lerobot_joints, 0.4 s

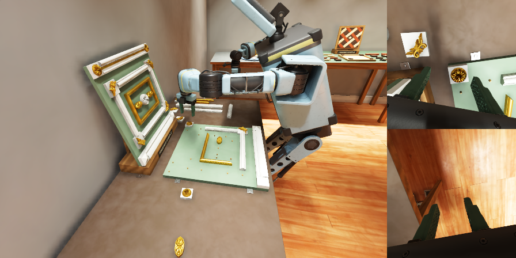R joints 86 102 -74 132 85 -76 30, 299 -452 98, 0 0 -100, 3 -100 0, 44. L joints 117 20 -103 81 -86 79 129, 557 95 90, -1 0 -100, -93 37 1, 72. Torso joints 422. Base. Camera 285 1068 623, 20 -82 -54, -98 -21 -5
{"right_j1.pos": 85.6, "right_j2.pos": 101.7, "right_j3.pos": -74.3, "right_j4.pos": 132.1, "right_j5.pos": 85.3, "right_j6.pos": -76.1, "right_j7.pos": 30.3, "right_grip.pos": 40, "left_j1.pos": 116.8, "left_j2.pos": 20.3, "left_j3.pos": -102.7, "left_j4.pos": 81.0, "left_j5.pos": -86.3, "left_j6.pos": 78.7, "left_j7.pos": 128.7, "left_grip.pos": 65, "t1.pos": 421.6, "forward.pos": 0.0, "left.pos": 0.0, "turn_left.pos": 0.0}

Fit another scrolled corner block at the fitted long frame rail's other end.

{"right_j1.pos": 85.6, "right_j2.pos": 101.7, "right_j3.pos": -74.3, "right_j4.pos": 132.1, "right_j5.pos": 85.3, "right_j6.pos": -76.0, "right_j7.pos": 30.2, "right_grip.pos": 40, "left_j1.pos": 112.1, "left_j2.pos": 3.8, "left_j3.pos": -101.6, "left_j4.pos": 50.6, "left_j5.pos": -84.8, "left_j6.pos": 78.7, "left_j7.pos": 129.6, "left_grip.pos": 65, "t1.pos": 421.7, "forward.pos": -0.2, "left.pos": 0.2, "turn_left.pos": 0.0}
